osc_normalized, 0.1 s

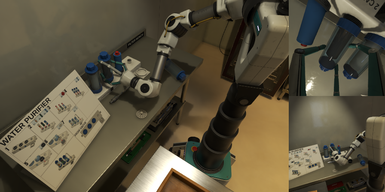R 683 -126 152, 92 -39 2, 39 92 0, 88, tips 0 -49 200, 46 23 199, -45 24 199. Base. Camera 270 683 884, 15 -65 -74, -97 -23 0

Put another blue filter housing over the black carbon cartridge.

[0.000, 0.000, 0.000, 0.000, 0.000, 0.000, 0.17, 0.000, 0.000, 0.000, 0.000, 0.000, 0.000, 0.000, 0.000, 0.000, 0.000, 0.000, 0.000]
